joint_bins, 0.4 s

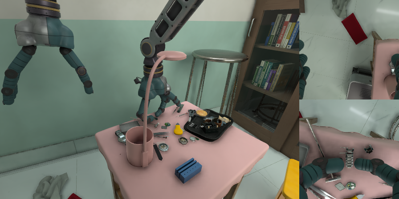R joints 3 88 4 57 -45 41 97, 812 -106 4, 3 -6 -100, 44 -90 6, 21, tips 0 -26 207, 37 164 207, 0 23 211, -37 164 207. L joints -9 67 -27 72 -6 43 101, 813 289 220, -2 14 -99, 15 -98 -14, 202, tips 0 119 232, 37 -117 235, 0 -117 234, -37 -117 235. Torso joints 68. Camera 225 159 444, 82 -33 -46, -37 -93 1

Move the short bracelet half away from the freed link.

128 130 128 125 128 128 127 26 128 129 129 128 128 128 128 128 128 128 128 128 128 128 128 127 128 128 128 255 128 128 128 128 128 128 128 128 128 128 128 128 128
